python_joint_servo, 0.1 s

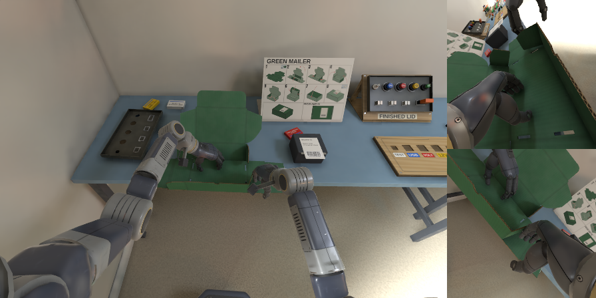R joints 16 12 -29 93 10 -67 -7, 500 -108 849, 0 0 -100, 94 35 0, 57, tips 15 10 124, 21 82 126, 4 83 125, -13 84 122, -28 86 109. L joints 6 47 -18 36 50 -72 -81, 597 93 817, 1 0 -100, -23 97 0, 55, tips 16 -13 124, 21 -84 125, 4 -82 125, -12 -84 121, -27 -86 109. Torso joints 644. Base. Camera 108 3 1502, 66 4 -75, 6 -100 0
right.servo_j([0.272, 0.210, -0.501, 1.624, 0.173, -1.170, -0.116])
right.gripper.move(0.057)
right.move_thumb(0.015, 0.010, 0.124)
right.move_index(0.021, 0.082, 0.126)
right.move_middle(0.004, 0.083, 0.125)
right.move_ring(-0.013, 0.084, 0.122)
right.move_little(-0.028, 0.086, 0.109)
left.servo_j([0.103, 0.825, -0.320, 0.625, 0.880, -1.261, -1.409])
left.gripper.move(0.055)
left.move_thumb(0.016, -0.013, 0.124)
left.move_index(0.021, -0.084, 0.125)
left.move_middle(0.004, -0.082, 0.125)
left.move_ring(-0.012, -0.084, 0.121)
left.move_little(-0.027, -0.086, 0.109)
torso.move(0.644)
base.move(0.000, 0.000, 0.000)

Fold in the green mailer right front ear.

right.servo_j([0.155, 0.258, -0.542, 1.585, 0.076, -1.162, 0.094])
right.gripper.move(0.058)
right.move_thumb(0.015, 0.011, 0.125)
right.move_index(0.021, 0.083, 0.126)
right.move_middle(0.004, 0.083, 0.126)
right.move_little(-0.028, 0.087, 0.109)
left.servo_j([0.100, 0.821, -0.317, 0.588, 0.884, -1.242, -1.438])
left.gripper.move(0.057)
left.move_thumb(0.016, -0.012, 0.124)
left.move_index(0.021, -0.083, 0.125)
left.move_middle(0.004, -0.082, 0.126)
torso.move(0.643)
